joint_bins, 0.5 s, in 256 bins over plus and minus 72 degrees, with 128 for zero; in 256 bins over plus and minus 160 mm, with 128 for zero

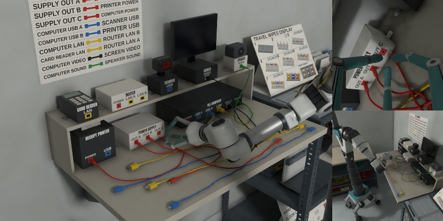R joints 12 47 -53 99 -33 -66 -77, 607 -385 891, 81 -43 -41, -36 19 -91, 19, tips 0 -17 199, 13 8 199, -13 8 200. Torso joints 483. Base. Camera 107 860 1621, 35 -84 -42, -93 -38 -1

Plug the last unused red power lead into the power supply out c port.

138 135 133 144 179 118 103 28 128 128 128 128 128 128 128 128 128 128 128 128 128
